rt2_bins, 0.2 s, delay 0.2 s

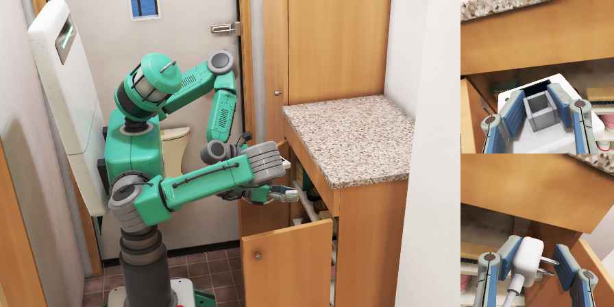R 509 -88 848, 96 -17 -21, -14 -98 14, 37. L 480 143 869, 93 20 -30, 21 -98 -2, 26. Base. Camera 159 -1552 1805, 9 88 -47, 99 -14 -6

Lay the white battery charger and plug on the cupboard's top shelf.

0 128 128 124 128 128 128 223 128 128 124 128 128 128 234 128 128 128
